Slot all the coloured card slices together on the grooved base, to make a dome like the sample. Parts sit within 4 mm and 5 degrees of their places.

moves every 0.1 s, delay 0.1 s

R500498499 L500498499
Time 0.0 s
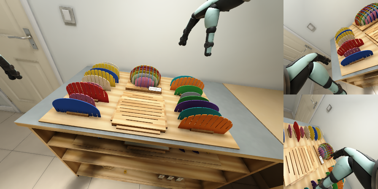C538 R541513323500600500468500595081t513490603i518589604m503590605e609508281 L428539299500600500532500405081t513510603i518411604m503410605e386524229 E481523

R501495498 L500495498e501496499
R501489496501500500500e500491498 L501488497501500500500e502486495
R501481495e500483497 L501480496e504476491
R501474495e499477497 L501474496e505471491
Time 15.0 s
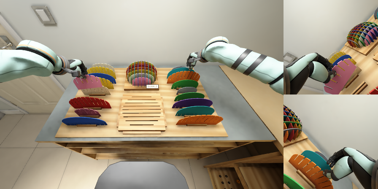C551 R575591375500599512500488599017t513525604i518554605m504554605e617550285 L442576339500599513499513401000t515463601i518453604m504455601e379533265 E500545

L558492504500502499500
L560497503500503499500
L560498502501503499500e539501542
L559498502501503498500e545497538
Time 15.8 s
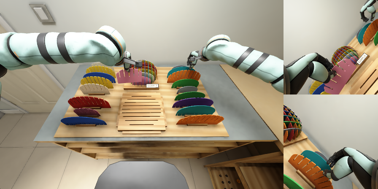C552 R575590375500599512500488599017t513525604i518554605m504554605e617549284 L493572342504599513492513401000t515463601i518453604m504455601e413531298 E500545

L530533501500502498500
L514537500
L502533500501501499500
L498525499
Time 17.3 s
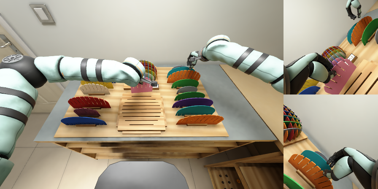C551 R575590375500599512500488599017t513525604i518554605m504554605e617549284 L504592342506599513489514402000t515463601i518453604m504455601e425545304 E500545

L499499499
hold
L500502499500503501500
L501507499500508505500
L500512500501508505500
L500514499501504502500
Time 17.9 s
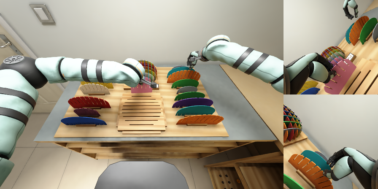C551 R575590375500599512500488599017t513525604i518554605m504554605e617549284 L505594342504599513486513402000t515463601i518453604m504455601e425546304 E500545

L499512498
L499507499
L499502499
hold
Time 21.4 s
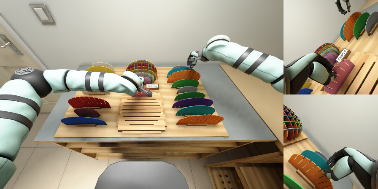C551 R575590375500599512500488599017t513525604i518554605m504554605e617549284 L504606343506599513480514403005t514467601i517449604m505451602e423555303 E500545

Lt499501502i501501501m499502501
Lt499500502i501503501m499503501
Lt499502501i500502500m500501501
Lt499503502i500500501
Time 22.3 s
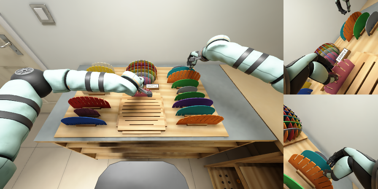C551 R575590375500599512500488599017t513525604i518554605m504554605e617549284 L504605343506599513480514403012t512474605i518449606m504450605e423555303 E500545

L499465499
L495458502
L481464514500498500500
L465475526500497500500e478484491
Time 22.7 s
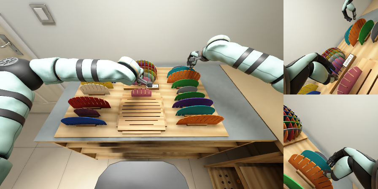C551 R575590375500599512500488599017t513525604i518554605m504554605e617549284 L502591344506599513480514403012t512474605i518449606m504450605e421547303 E500545

L456487534499496500500
L452498537499496501500
L451502538500495501500
L452502538501495501500
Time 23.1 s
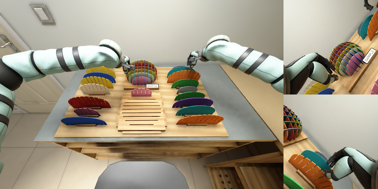C551 R575590375500599512500488599017t513525604i518554605m504554605e617549284 L483587360504599512486512402012t512474605i518449606m504450605e411543299 E500545

L452502537500495501500
L452502537500495501500
L452502538501495501500
L452502537501495501500
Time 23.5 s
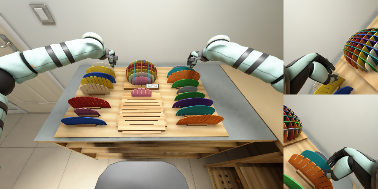C551 R575590375500599512500488599017t513525604i518554605m504554605e617549284 L462588377502599512493512401012t512474605i518449606m504450605e406545296 E500545

L454502535500495501500
L458501534500496501500
L465501528501497501500
L471501522
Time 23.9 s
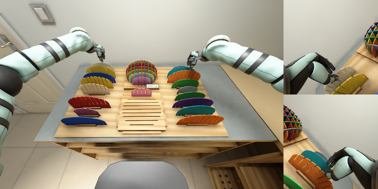C552 R575590375500599512500488599017t513525604i518554605m504554605e617549284 L445589391501599511498511401012t512474605i518449606m504450605e408547297 E500545

L480500515501499500500
L488500509
L494499504
hold
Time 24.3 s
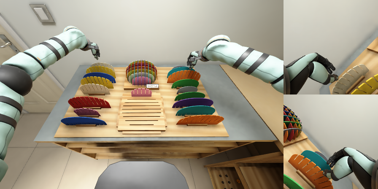C552 R575590374500599512500488599017t513525604i518554605m504554605e617549284 L434590399501599512500512401012t512474605i518449606m504450605e413549299 E500545

hold
hold
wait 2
L501498498
hold
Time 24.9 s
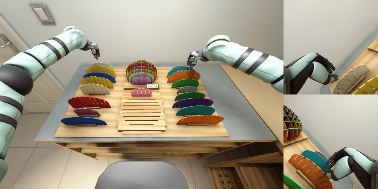C552 R575590374500599512500488599017t513525604i518554605m504554605e617549284 L434590400500599512500512401012t512474605i518449606m504450605e413549299 E500545

L501498498
hold
hold
hold
L500508498t501502500i500498500m500497501
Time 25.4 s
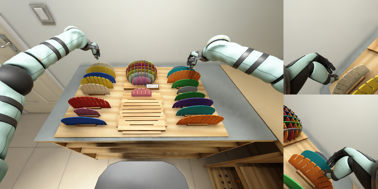C552 R575590374500599512500488599017t513525604i518554605m504554605e617549284 L435590399500599512500512401012t512474605i518449606m504450605e413549300 E500545

L500519498
L499524499m500497500
L499524499
L500519498
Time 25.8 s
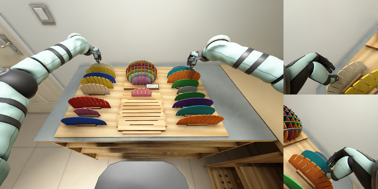C552 R575590375500599512500488599017t513525604i518554605m504554605e617549284 L434599400500599512500512401016t513475605i518447606m504447605e414553300 E500545

L500510498
L500504498
hold
hold
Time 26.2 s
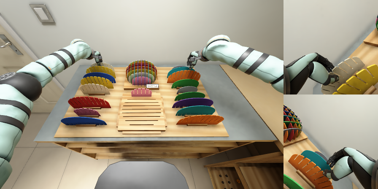C552 R575590374500599512500488599017t513525604i518554605m504554605e617549284 L434604400500599512500512401016t513475605i518447606m504446605e415556300 E500545

hold
Lt501488498i500508498m500508497
Lt502484495
Lt502484494i500508497m500508496
Lt502486494i500508497m500507496
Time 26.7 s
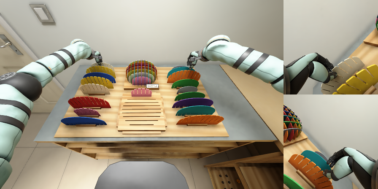C552 R575590374500599512500488599017t513525604i518554605m504554605e617549284 L434604400500599512500512401000t514465602i518453604m503453603e415556300 E500545

Lt502485493i500508497m501507496
Lt502485492i500508497m501507496
hold
hold
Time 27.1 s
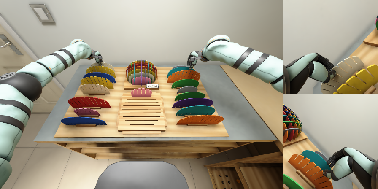C552 R575590374500599512500488599017t513525604i518554605m504554605e617549284 L434604400500599512500512401000t515462601i519454604m504454602e415556300 E500545

Li498508496
Lt501486493
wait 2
L500489498e502492502
L500478498
L500466498
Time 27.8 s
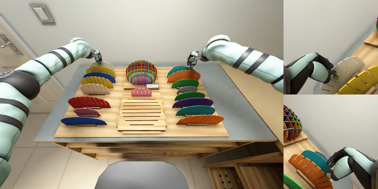C552 R575590374500599512500488599017t513525604i518554605m504554605e617549284 L435601400500599512500512401000t515463601i518454604m504454602e414554300 E500545

L500457498
L502448496
L505443493
L517450483500501500500
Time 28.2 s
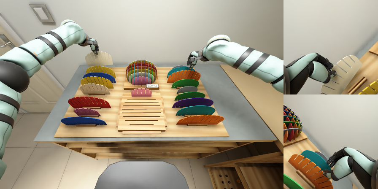C552 R575590374500599512500488599017t513525604i518554605m504554605e617549284 L435581399500599512500512401000t515463601i518453604m504455601e413546299 E500545

L529462473
L537477465500502500500
L542491460500502499500e489489492
L544498458500502499500e493489494
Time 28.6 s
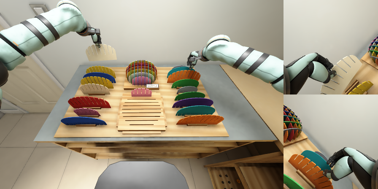C552 R575590374500599512500488599017t513525604i518554605m504554605e617549284 L448568387500599513498513401000t515463601i518453604m504455601e408537296 E500545

L545500458499503499500e499492498
L546500459499503498500
L545500459499503498500
L545500458
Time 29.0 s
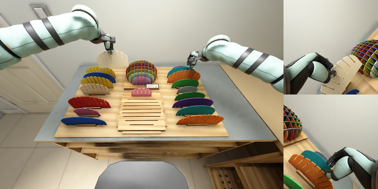C551 R575590375500599512500488599017t513525604i518554605m504554605e617549284 L468568370503599513495513401000t515463601i518453604m504455601e406533294 E500545

L546499458499502499500
L546499458500503499500
L545500459500503499500
L542501461
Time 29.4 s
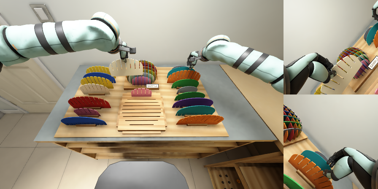C551 R575590375500599512500488599017t513525604i518554605m504554605e617549284 L488568352504599514491514401000t515463601i518453604m504455601e412530297 E500545

L537503464499502499500
L529510473
L519517481
L509517489
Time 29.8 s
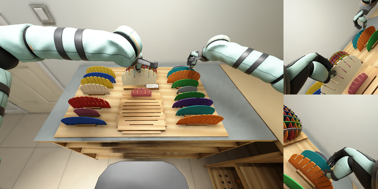C551 R574590375500599512500488599017t513525604i518554605m504554605e617549284 L503572339505599513489513401000t515463601i518453604m504455601e422527301 E500545

L502513496
L499507499
hold
hold
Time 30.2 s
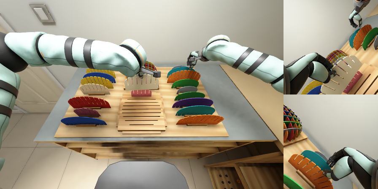C552 R575590375500599512500488599017t513525604i518554605m504554605e617549284 L505577337505599513489513401000t515463601i518453604m504455601e425530302 E500545

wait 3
L498499499
hold
hold
L499498499
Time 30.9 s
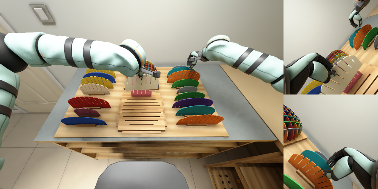C551 R575590375500599512500488599017t513525604i518554605m504554605e617549284 L504577337505599513489513401000t515463601i518453604m504455601e425530302 E500545

hold
L499499499501501500500
L500505499502503502500
L501512499502505504500
L500517499501504503500
L499519499
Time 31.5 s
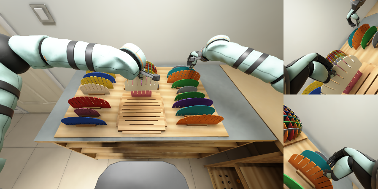C551 R575590375500599512500488599017t513525604i518554605m504554605e617549284 L504579337504599514486515402000t515463601i518453604m504455601e425532303 E500545

L499523498
L499526498
L499523499
L499517499
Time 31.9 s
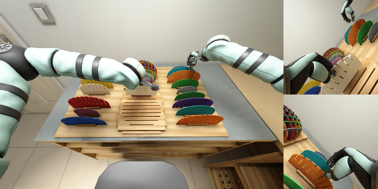C551 R575590375500599512500488599017t513525604i518554605m504554605e617549284 L504591337502599514483515402000t515463601i518453604m504455601e425539304 E500545

L499509499
L499504499
hold
L499499498
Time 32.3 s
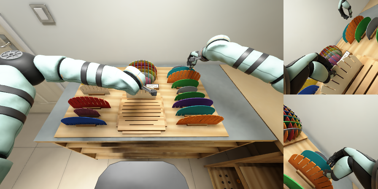C551 R575590375500599512500488599017t513525604i518554605m504554605e617549284 L505596337502599515483515403000t515463601i518453604m504455601e426543304 E500545

hold
hold
L499499499
L499501499
L499503498
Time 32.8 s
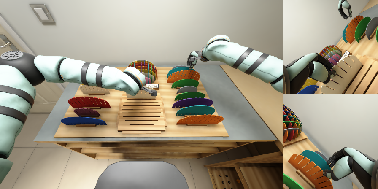C551 R575590375500599512500488599017t513525604i518554605m504554605e617549284 L504597337502599515483515403000t515463601i518453604m504455601e426543304 E500545

L499503498
L500502498
L500501499
L499500501
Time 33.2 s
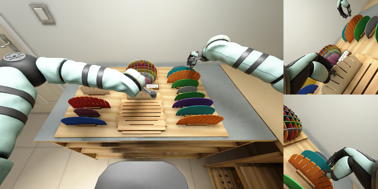C551 R575590375500599512500488599017t513525604i518554605m504554605e617549284 L505598337502599515483515403000t515463601i518453604m504455601e426544304 E500545

L499500500
L500501499
L501501498
L501500498
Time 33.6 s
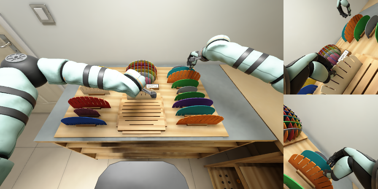C551 R575590375500599512500488599017t513525604i518554605m504554605e617549284 L505599337502599515483515403000t515463601i518453604m504455601e426545305 E500545

L499500498500501499500
L497502499500501498500
L496503499501500498500
L496503499501500498500
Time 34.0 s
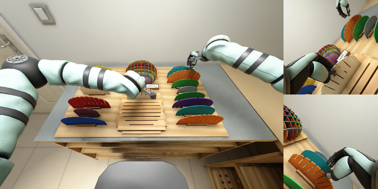C551 R575590375500599512500488599017t513525604i518554605m504554605e617549284 L505600337504599514483515403000t515463601i518453604m504455601e425546304 E500545

L498503499500500498500
L499502499
hold
L499499499
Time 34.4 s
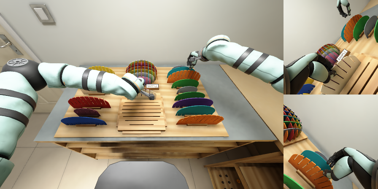C551 R575590375500599512500488599017t513525604i518554605m504554605e617549284 L504602337506599515483516403000t515463601i518453604m504455601e424548304 E500545

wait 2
Lt499501499i500496500m500495501
Lt498505500
Lt499505499i499496500m501495500
Lt499506500i499496500m501495501
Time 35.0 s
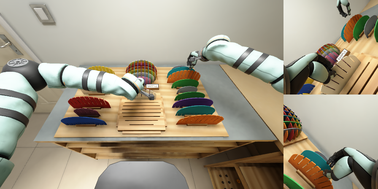C551 R575590375500599512500488599017t513525604i518554605m504554605e617549284 L504602337506599515483516403001t514464601i518450604m504451602e424548304 E500545

Lt499505502i500498500m500498502
Lt499502502i500500501m499502501
Lt499501502i500503501m499503501
Lt499502502m499502501
